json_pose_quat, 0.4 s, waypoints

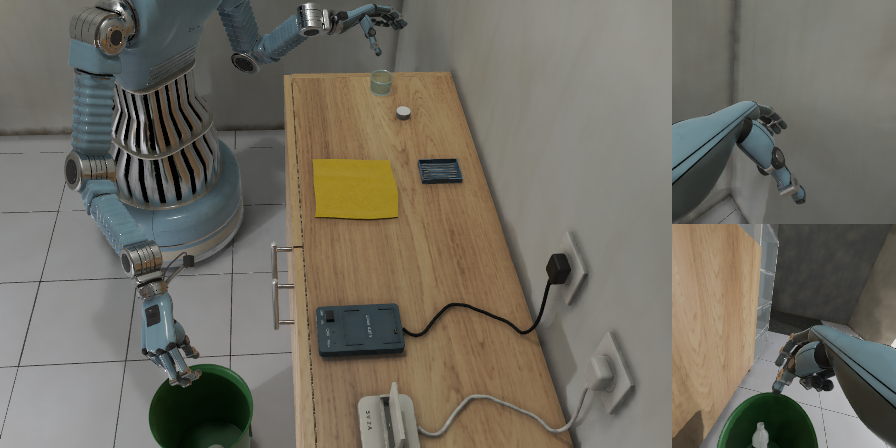R 711 -481 478, 40 29 -87, 69 -72 8, 32, tips 16 65 127, 26 113 127, 7 114 128, -9 63 71, -21 60 63. L 466 490 701, 74 20 -64, 14 -98 -13, 108, tips 16 -23 126, 25 -155 127, 7 -155 127, -11 -156 122, -28 -156 103. Camera 1347 -856 1729, -40 53 -75, 76 64 4
{"right": {"position": [0.711, -0.481, 0.478], "rotation": [0.058, -0.894, -0.368, -0.249], "gripper": 0.032, "thumb": [0.016, 0.065, 0.127], "index": [0.026, 0.113, 0.127], "middle": [0.007, 0.114, 0.128], "ring": [-0.009, 0.063, 0.071], "little": [-0.021, 0.060, 0.063]}, "left": {"position": [0.466, 0.490, 0.701], "rotation": [0.091, -0.904, -0.036, -0.415], "gripper": 0.108, "thumb": [0.016, -0.023, 0.126], "index": [0.025, -0.155, 0.127], "middle": [0.007, -0.155, 0.127], "ring": [-0.011, -0.156, 0.122], "little": [-0.028, -0.156, 0.103]}}

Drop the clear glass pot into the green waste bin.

{"right": {"position": [0.702, -0.408, 0.625], "rotation": [0.137, -0.835, -0.469, -0.253], "gripper": 0.031, "middle": [0.007, 0.113, 0.128], "ring": [-0.009, 0.063, 0.070], "little": [-0.021, 0.061, 0.062]}}
